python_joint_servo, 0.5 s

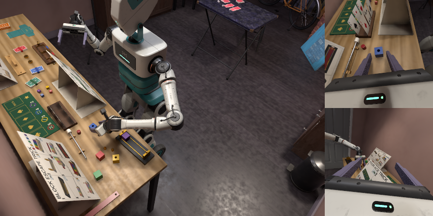R joints 0 37 56 134 -61 83 -29, 339 -266 370, 57 82 -7, 82 -56 13, 128. L joints 68 61 -83 105 -70 47 -50, 464 129 60, 13 -69 -71, -98 -19 1, 56. Torso joints 373. Base. Camera 776 916 1192, -48 -44 -76, -74 67 8
right.servo_j([0.003, 0.648, 0.973, 2.334, -1.056, 1.451, -0.506])
right.gripper.move(0.128)
left.servo_j([1.186, 1.057, -1.446, 1.832, -1.229, 0.824, -0.866])
left.gripper.move(0.056)
torso.move(0.373)
base.move(0.000, 0.000, 0.000)

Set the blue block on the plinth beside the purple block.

left.servo_j([1.150, 1.031, -1.458, 1.811, -1.251, 0.784, -0.881])
